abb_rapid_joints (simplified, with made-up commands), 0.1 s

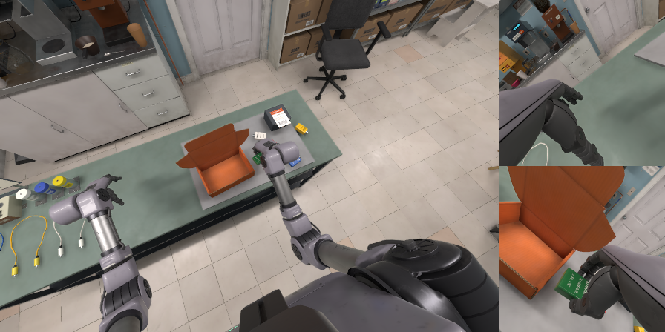R joints 3 -7 107 2 -74 -14, 491 -212 138, 0 0 -100, 98 21 0, 39, tips 15 18 124, 23 73 125, 5 73 125, -12 43 56, -28 40 51. L joints 21 21 80 23 -65 -4, 593 426 157, 0 0 -100, -100 0 0, 96, tips 15 12 123, 26 -105 124, 5 -106 125, -16 -106 122, -40 -102 103. Torso joints 662. Base. Camera 211 -23 869, 33 -15 -93, -41 -91 0
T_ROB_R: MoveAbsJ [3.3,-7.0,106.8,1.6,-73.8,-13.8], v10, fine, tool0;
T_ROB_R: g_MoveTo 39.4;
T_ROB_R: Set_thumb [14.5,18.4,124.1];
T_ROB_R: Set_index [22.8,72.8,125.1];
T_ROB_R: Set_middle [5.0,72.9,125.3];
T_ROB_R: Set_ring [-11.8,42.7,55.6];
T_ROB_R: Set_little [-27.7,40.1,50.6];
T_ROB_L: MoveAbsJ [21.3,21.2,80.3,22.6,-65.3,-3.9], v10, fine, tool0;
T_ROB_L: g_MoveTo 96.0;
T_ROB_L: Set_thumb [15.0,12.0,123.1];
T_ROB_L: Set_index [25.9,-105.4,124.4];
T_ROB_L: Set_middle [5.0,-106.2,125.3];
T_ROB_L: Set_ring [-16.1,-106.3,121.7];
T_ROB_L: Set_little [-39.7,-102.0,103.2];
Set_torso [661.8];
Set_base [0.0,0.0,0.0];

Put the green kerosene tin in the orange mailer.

T_ROB_R: MoveAbsJ [3.2,-6.8,107.0,1.7,-73.9,-13.8], v20, fine, tool0;
T_ROB_R: g_MoveTo 24.6;
T_ROB_R: Set_thumb [17.0,38.4,120.1];
T_ROB_R: Set_index [21.9,62.4,123.1];
T_ROB_R: Set_middle [5.0,63.2,122.8];
T_ROB_R: Set_ring [-11.6,42.3,55.9];
T_ROB_R: Set_little [-27.4,39.7,50.9];
T_ROB_L: MoveAbsJ [21.2,21.2,80.5,22.5,-65.3,-3.8], v80, fine, tool0;
Set_base [-3.9,-12.6,1.8];
